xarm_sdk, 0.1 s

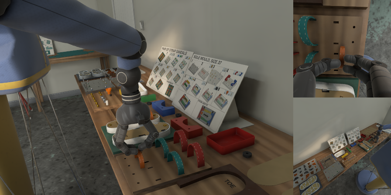R 566 -384 38, 0 0 -100, -97 -25 0, 6, tips 0 -15 158, 15 14 160, -15 13 160. Base. Camera 589 -1138 474, 3 95 -32, 99 -6 -9
arm.set_servo_cartesian([566.3, -384.0, 37.8, -179.8, -0.1, -75.6])
arm.set_gripper_position(32)
arm.move_thumb(0.0, -15.0, 158.4)
arm.move_index(15.2, 13.6, 159.9)
arm.move_middle(-15.2, 12.8, 160.0)
base.move(0.0, 0.0, 0.0)

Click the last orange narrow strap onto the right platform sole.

arm.set_servo_cartesian([566.6, -383.9, 46.2, -179.8, -0.1, -75.6])
arm.set_gripper_position(70)
arm.move_thumb(0.0, -20.5, 158.4)
arm.move_index(15.2, 18.1, 159.9)
arm.move_middle(-15.2, 18.3, 160.0)
base.move(0.1, -0.1, 0.0)
